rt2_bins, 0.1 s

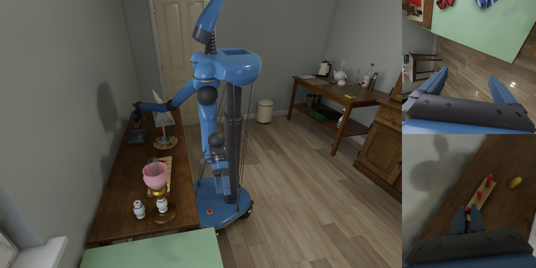R 709 -529 846, 41 -42 -81, -71 -70 0, 13. L 68 648 1030, -2 68 -73, 17 -72 -67, 94. Base. Camera 182 1246 1668, -5 -86 -50, -100 8 -5

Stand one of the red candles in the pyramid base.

0 122 132 138 127 127 126 233 128 128 128 128 128 128 0 128 128 128
